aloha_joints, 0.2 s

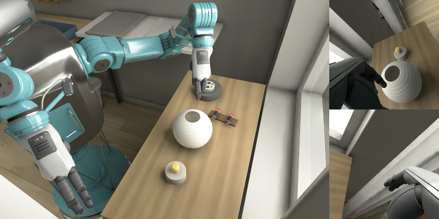R joints 112 1 -66 100 59 -115 84, 506 49 235, 0 0 -100, 100 0 0, 96, tips 15 -12 123, 21 106 124, 4 106 125. L joints -3 70 60 115 99 -104 -11, 378 464 175, -13 1 -99, -87 47 12, 34, tips 15 -12 125, 15 -78 126, 6 -43 75. Torso joints 141. Base. Camera 798 122 640, -62 32 -71, 53 84 -9
[-0.054, 1.216, 1.046, 2.008, 1.720, -1.812, -0.200, 0.35, 0.015, -0.012, 0.125, 0.015, -0.078, 0.126, 0.006, -0.043, 0.075, 1.962, 0.023, -1.144, 1.739, 1.037, -2.009, 1.474, 1.00, 0.015, -0.012, 0.123, 0.021, 0.106, 0.124, 0.004, 0.106, 0.125, 0.141, 0.000, 0.000, 0.000]

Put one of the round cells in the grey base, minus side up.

[-0.052, 1.286, 0.968, 1.889, 1.790, -1.805, -0.382, 0.30, 0.015, -0.013, 0.124, 0.015, -0.071, 0.125, 0.007, -0.043, 0.074, 1.963, 0.022, -1.143, 1.738, 1.038, -2.009, 1.473, 1.00, 0.015, -0.012, 0.123, 0.021, 0.106, 0.124, 0.004, 0.106, 0.125, 0.141, 0.000, 0.000, 0.000]
